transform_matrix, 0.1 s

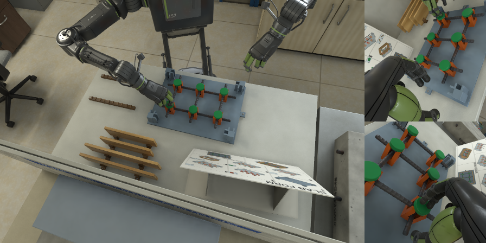R 447 -138 84, 3 4 -100, 38 92 5, 47, tips 15 15 124, 24 77 125, 6 77 125, -10 40 66, -21 39 60. L 402 255 193, 1 0 -100, -49 87 0, 49, tips 15 -15 124, 24 -79 125, 6 -78 125, -10 -40 66, -22 -40 60. Base. Camera 976 -28 916, -45 -4 -89, 10 99 -9
right matrix: -0.923 0.384 0.025 0.447 0.385 0.922 0.043 -0.138 -0.007 0.049 -0.999 0.084; gripper: 0.047; thumb: 0.015 0.015 0.124; index: 0.024 0.077 0.125; middle: 0.006 0.077 0.125; ring: -0.010 0.040 0.066; little: -0.021 0.039 0.060
left matrix: -0.874 -0.486 0.009 0.402 -0.486 0.874 0.004 0.255 -0.010 -0.001 -1.000 0.193; gripper: 0.049; thumb: 0.015 -0.015 0.124; index: 0.024 -0.079 0.125; middle: 0.006 -0.078 0.125; ring: -0.010 -0.040 0.066; little: -0.022 -0.040 0.060
base: 0.000 0.000 0.000

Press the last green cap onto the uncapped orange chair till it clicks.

right matrix: -0.913 0.409 0.001 0.447 0.409 0.913 0.003 -0.142 0.001 0.003 -1.000 0.086; gripper: 0.039; thumb: 0.015 0.019 0.124; index: 0.024 0.074 0.126; middle: 0.006 0.074 0.126; ring: -0.010 0.041 0.065; little: -0.021 0.039 0.059
left matrix: -0.874 -0.486 0.007 0.404 -0.486 0.874 0.004 0.255 -0.008 0.001 -1.000 0.192; thumb: 0.015 -0.014 0.124; middle: 0.006 -0.079 0.125; ring: -0.010 -0.041 0.066; little: -0.022 -0.040 0.059
